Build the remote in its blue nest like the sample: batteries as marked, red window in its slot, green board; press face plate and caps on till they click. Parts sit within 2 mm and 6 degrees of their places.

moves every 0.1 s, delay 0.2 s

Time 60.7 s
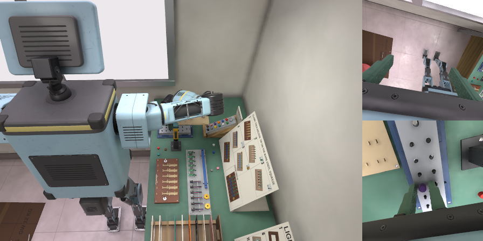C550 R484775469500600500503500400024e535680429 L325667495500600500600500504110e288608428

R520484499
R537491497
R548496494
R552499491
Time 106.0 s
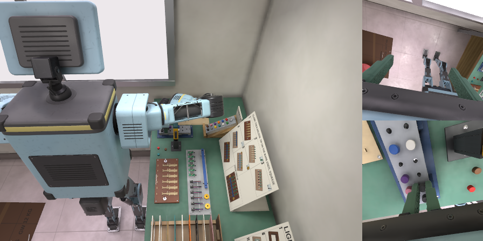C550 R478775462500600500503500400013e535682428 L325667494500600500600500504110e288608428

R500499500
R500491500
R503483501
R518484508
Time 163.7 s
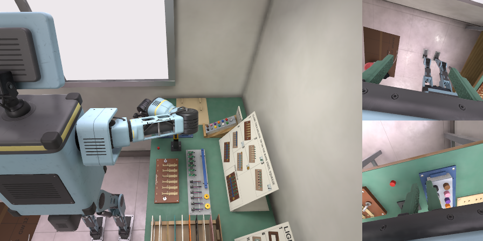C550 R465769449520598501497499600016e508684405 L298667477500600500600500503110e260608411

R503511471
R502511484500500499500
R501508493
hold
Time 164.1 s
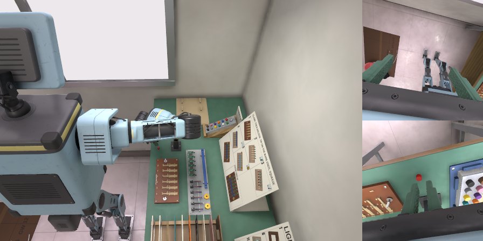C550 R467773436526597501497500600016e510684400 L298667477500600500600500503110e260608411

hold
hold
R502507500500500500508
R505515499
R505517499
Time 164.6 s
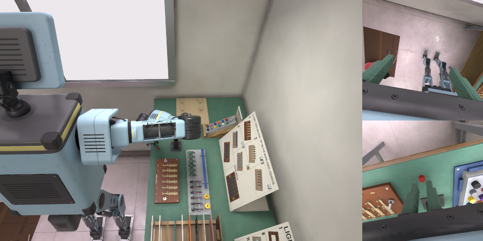C550 R467775435526597501497500600021e509684400 L298667477500600500600500503110e260608411

R503514500
R501510500
R500505500
R500503500
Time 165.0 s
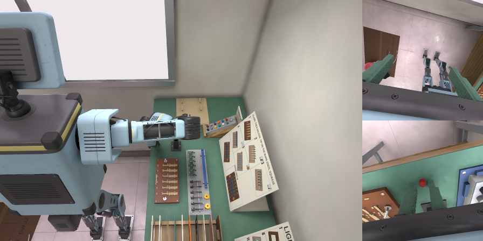C550 R468781435526597501497500600024e509686401 L298667477500600500600500503110e260608411

R500503500
hold
hold
hold
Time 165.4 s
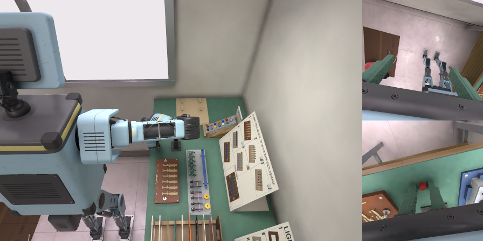C550 R468782435526597501497500600024e509687401 L298667477500600500600500503110e260608411

R500499500
hold
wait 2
R500500500500500500476
hold
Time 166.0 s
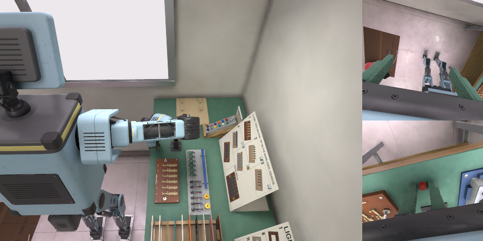C550 R468782435526597501497500600021e509687401 L298667477500600500600500503110e260608411

hold
hold
R500497500
R500490500
R500478500
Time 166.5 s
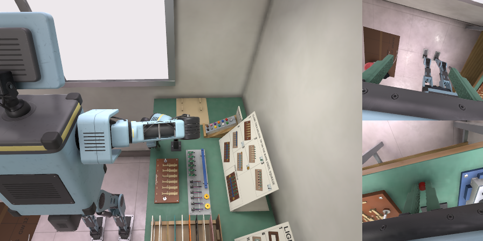C550 R468781435526597501497500600013e509687401 L298667477500600500600500503110e260608411

R501465502
R505459509
R510459521
R516468534
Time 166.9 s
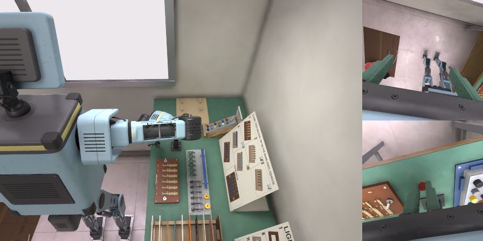C550 R469770436526597501497500600013e511681397 L298667477500600500600500503110e260608411

R521482544e498494512
R525494548e495500519
R528498548
R534500540
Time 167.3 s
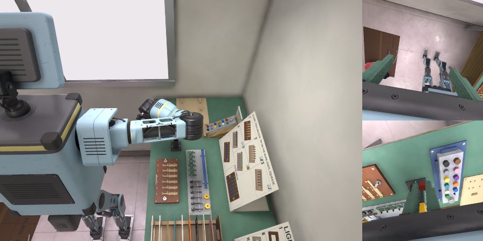C550 R476759452525597501497500600013e510678400 L298667477500600500600500503110e260608411

R543500531
R545505518
R542515508
R530520502
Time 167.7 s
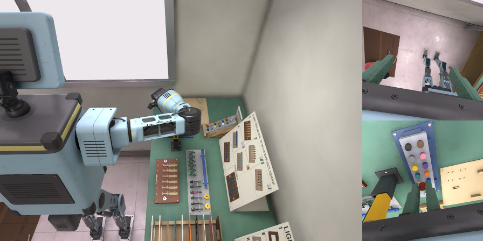C550 R494759468525597500497500600013e509679403 L298667477500600500600500503110e260608411

R514519500500500499500
R504514500
hold
hold
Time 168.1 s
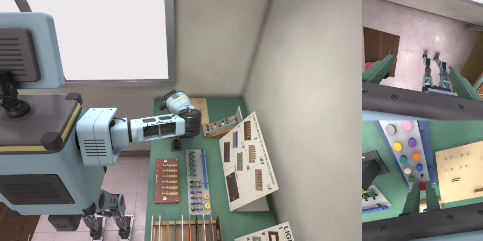C550 R503767469526597500497500600013e509680404 L298668477500600500600500503110e260608411

hold
R501506500
R502512500
R502512500
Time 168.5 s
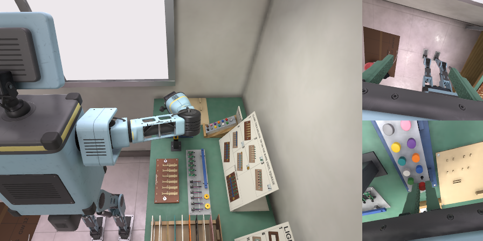C550 R503767469526597501497500600013e509681404 L298667477500600500600500503110e260608411

R501508500
R500507500
R500506499
R500506500
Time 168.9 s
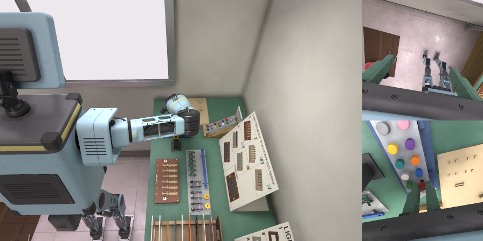C550 R503773469526597501497500600013e508682405 L298667477500600500600500503110e260608411

R500506500
R500506500
R500507500
R500504500
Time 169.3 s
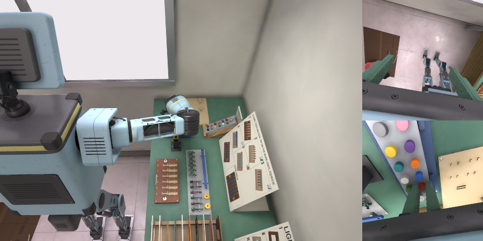C550 R503774469526596501497500600013e508683406 L298667477500600500600500503110e260608411

R500501499
hold
hold
hold
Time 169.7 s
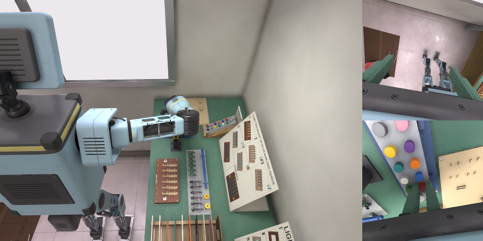C550 R503774469526597501497500600013e508683405 L298668477500600500600500503110e260608411

hold
R499500500500500500510
R499500500500500500503
R500500499
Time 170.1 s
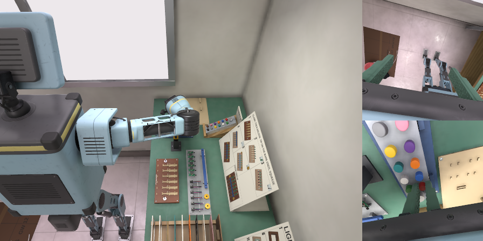C550 R503774469526597501497500600015e508683405 L298667477500600500600500503110e260608411

R500492498
R500483500
R500482500
R500486500
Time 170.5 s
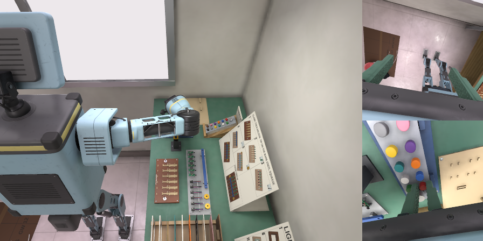C550 R503771469526596501497500600016e509682404 L298667477500600500600500503110e260608411

R500492500
hold
hold
hold
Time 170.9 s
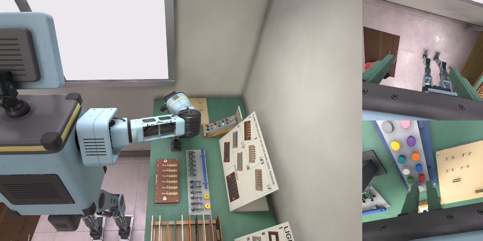C550 R503767469526597501497500600016e509680403 L298667477500600500600500503110e260608411

hold
R500498500500500500534
R496486501
R490473502
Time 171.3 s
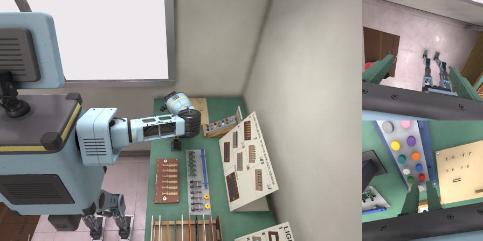C550 R503767469526597501497500600016e509680403 L298667477500600500600500503110e260608411

R476471503
R462478504e497497512
R457488506
R461496506
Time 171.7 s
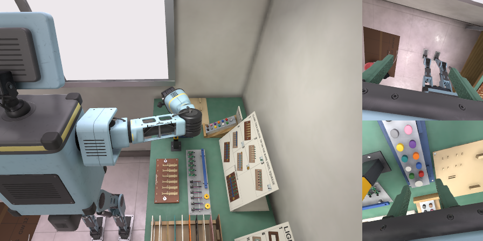C550 R496756470526597501497500600050e509678404 L298667477500600500600500503110e260608411

R471499504
R482500502
R491501501
hold
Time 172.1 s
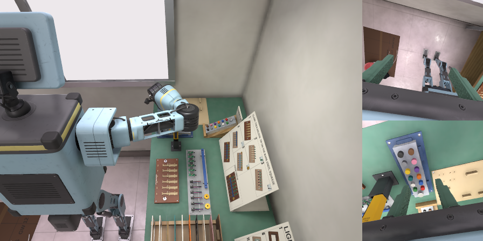C550 R481754472526596501497500600050e507680411 L298667477500600500600500503110e260608411

hold
hold
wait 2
R501500500
hold
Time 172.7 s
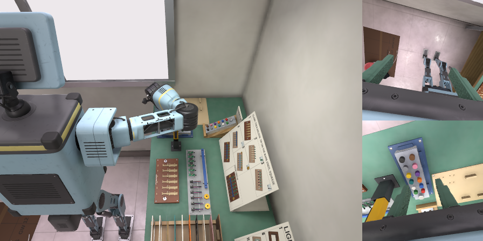C550 R479755472526597501497500600050e506680411 L298667477500600500600500503110e260608411

hold
hold
hold
hold
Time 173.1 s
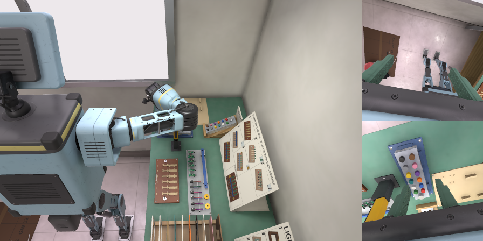C550 R480755472526597501497500600050e506680411 L298667477500600500600500503110e260608411

hold
hold
hold
hold
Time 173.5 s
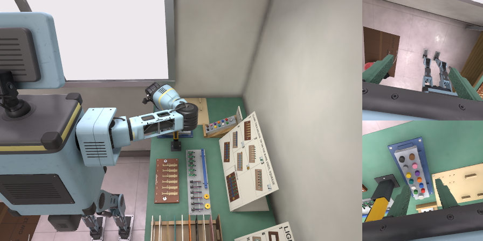C550 R480755472526597501497500600050e506680411 L298667477500600500600500503110e260608411

done
